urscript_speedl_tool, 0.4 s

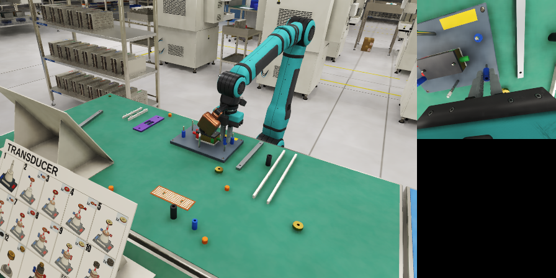R 101 584 1013, -1 100 0, 87 1 -50, 14. Camera 1460, 3 50 86, 100 -6 0

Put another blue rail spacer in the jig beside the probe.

speedl(in_tool([0.001, 0.000, 0.024, 0.00, 0.00, 0.00]), a=5)
rq_move(255)
